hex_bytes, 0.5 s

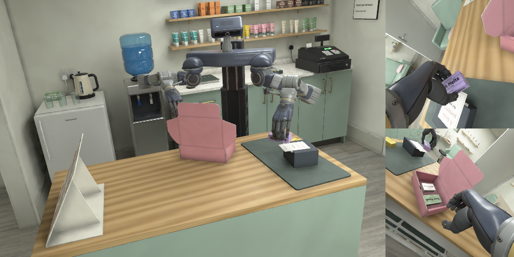R -110 521 1584, 8 98 -19, 39 -21 -90, 35, tips 15 22 124, 21 72 125, 4 72 126, -12 72 122, -27 74 109. L 330 551 1290, 2 100 -1, 55 0 83, 40, tips 16 -19 124, 21 -74 125, 4 -74 125, -13 -74 121, -28 -72 109. Base. Camera 1555, -3 35 93, 100 8 0

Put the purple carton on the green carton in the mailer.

800800800800800800A29800800800800800800800800800800800800800800800B898887F4815809C85BC87F17FC7F78008008007FF80D7F0800800800800800800800800800
